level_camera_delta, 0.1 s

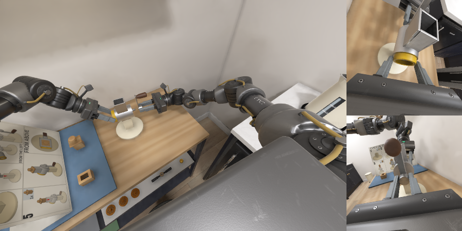R -163 498 460, -92 0 -39, -39 0 92, 25. L -292 495 402, 72 68 13, 40 -26 -88, 58. Base. Camera 631, 0 77 63, 100 0 0

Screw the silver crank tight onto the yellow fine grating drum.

R492500496500501500475 L501499500500500499490 B500500500
